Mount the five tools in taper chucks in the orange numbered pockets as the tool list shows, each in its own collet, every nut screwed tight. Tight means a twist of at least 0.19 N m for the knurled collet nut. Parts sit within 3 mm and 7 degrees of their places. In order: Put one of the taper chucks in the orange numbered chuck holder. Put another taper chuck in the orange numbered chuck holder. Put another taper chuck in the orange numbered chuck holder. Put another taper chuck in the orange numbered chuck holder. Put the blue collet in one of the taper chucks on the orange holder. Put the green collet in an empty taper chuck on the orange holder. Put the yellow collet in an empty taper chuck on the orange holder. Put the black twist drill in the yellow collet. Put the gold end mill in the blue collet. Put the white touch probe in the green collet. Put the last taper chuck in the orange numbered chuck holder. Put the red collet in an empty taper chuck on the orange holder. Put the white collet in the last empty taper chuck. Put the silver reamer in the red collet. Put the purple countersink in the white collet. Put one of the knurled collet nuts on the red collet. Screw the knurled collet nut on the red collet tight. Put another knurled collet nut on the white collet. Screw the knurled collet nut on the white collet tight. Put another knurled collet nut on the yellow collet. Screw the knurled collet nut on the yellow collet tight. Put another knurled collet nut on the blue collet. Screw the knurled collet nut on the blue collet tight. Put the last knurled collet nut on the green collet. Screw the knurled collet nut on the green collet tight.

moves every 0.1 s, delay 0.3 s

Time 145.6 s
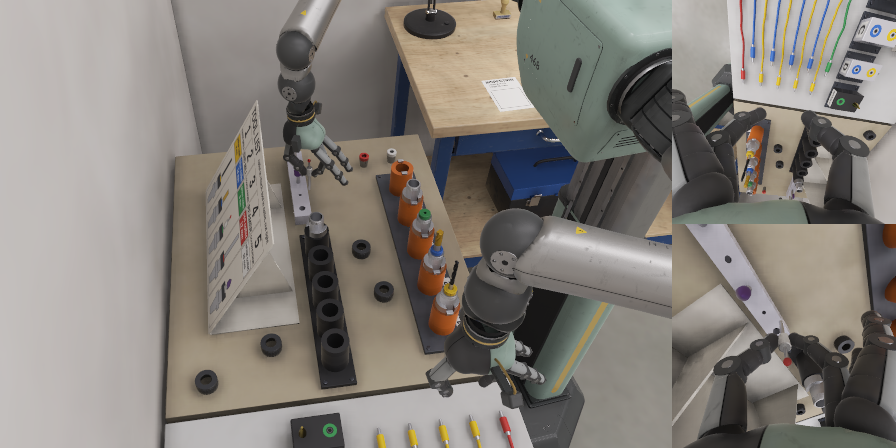C548 R488740508508600498596492474008t500486645i523588640m500512646r477589640e514628564 L548704356500600500403500476041t500530645i523398629m500472646r477397629e615620330

R554479472500497499500r500499500e494493480
R552479472500497499500r500498501
R553479471500497499500i500498501r500496502
R551480472500497500500
R548482475500498500500
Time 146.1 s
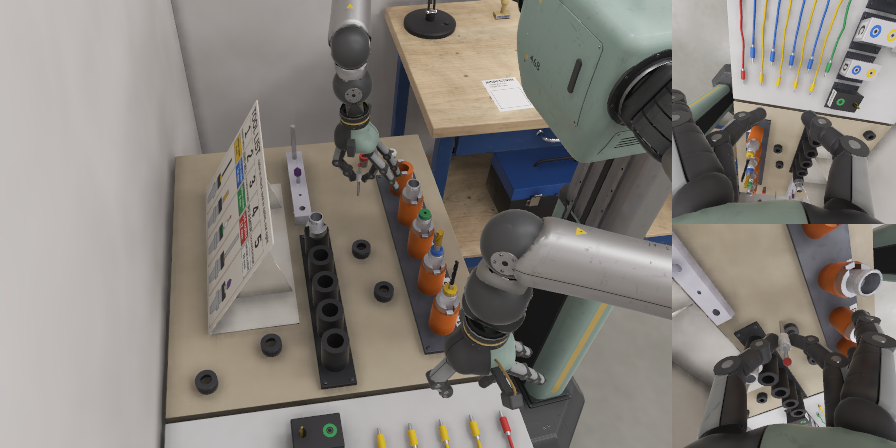C548 R516729492508600498597492479008t500486645i523580644m500512646r477585642e512623558 L548704356500600501403500476041t500530645i523398629m500472646r477397629e615620330

R541486480500498499500r500497501
R531491485e498494471
R520500490500499499500
R513506495r500498501
R506506499
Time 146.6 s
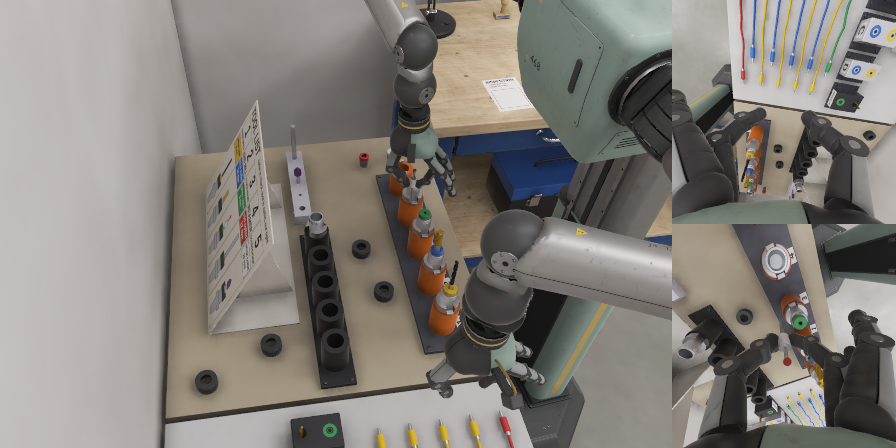C548 R542719477508600499598492484008t500486645i523578645m500512646r477581644e508619539 L548704356500600501403500476041t500530645i523398629m500472646r477397629e615620330

R502502501
hold
hold
hold
hold
